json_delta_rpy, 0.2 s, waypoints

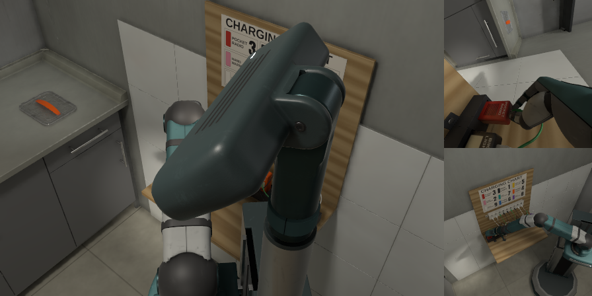R 44 -755 968, -41 -41 -81, 54 -83 14, 0, tips 14 38 123, 16 56 125, 7 45 63. Base. Camera 23 441 1989, -4 -74 -67, -100 6 0

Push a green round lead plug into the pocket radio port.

{"arm": {"position": {"x": -1.2, "y": -5.3, "z": -0.9}, "rotation": {"roll": 1.3, "pitch": -0.2, "yaw": -0.2}, "thumb": {"thumb_x": 5.1, "thumb_y": 16.5, "thumb_z": -6.3}, "index": {"index_x": 3.6, "index_y": -19.6, "index_z": -8.7}, "middle": {"middle_x": 0.0, "middle_y": 0.1, "middle_z": 0.0}}}
